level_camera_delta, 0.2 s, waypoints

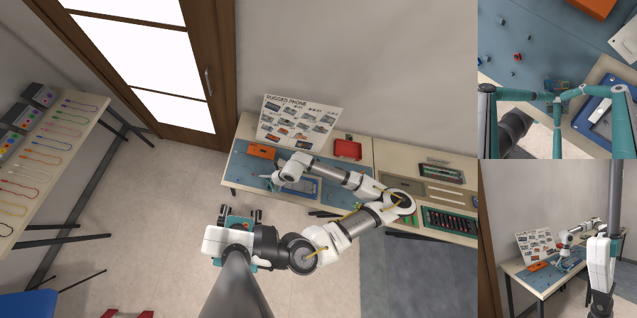R 176 959 213, -19 98 5, 95 19 -25, 11, tips 0 -11 167, 10 6 168, -11 6 168. Base. Camera 949, 0 93 36, 100 1 0

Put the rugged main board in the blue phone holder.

R500497500500500500489t500501500i497498498m503498498 B500500500
